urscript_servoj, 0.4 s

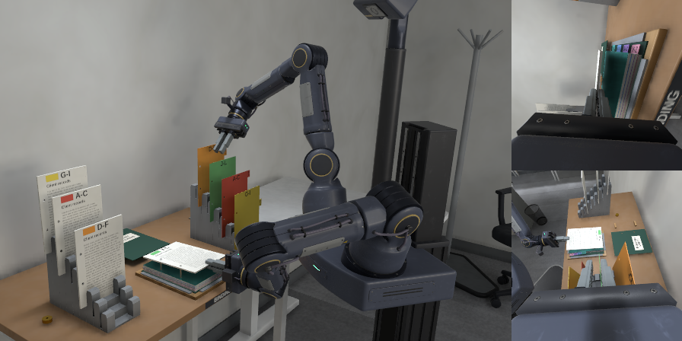R joints 25 2 -39 100 38 76 62, 326 -462 348, 55 45 -71, 62 -78 -1, 14. L joints 6 97 21 107 138 71 -138, 419 -158 74, 63 -78 -6, -3 5 -100, 3. Torso joints 576. Base. Camera 718 1175 746, -29 -92 -27, -95 29 4
servoj([0.4419, 0.0400, -0.6885, 1.7493, 0.6593, 1.3280, 1.0866]) # right
rq_move(222) # right
servoj([0.1108, 1.7012, 0.3719, 1.8694, 2.4087, 1.2465, -2.4021]) # left
rq_move(247) # left
set_torso([0.576])
set_base([0.000, 0.000, 0.0000])

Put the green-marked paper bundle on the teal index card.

servoj([0.6219, 0.1271, -0.8086, 1.6257, 0.6956, 1.5574, 0.8805]) # right
servoj([0.1117, 1.7055, 0.3697, 1.8645, 2.4027, 1.2489, -2.3992]) # left
rq_move(255) # left
set_base([0.000, 0.000, 0.0001])
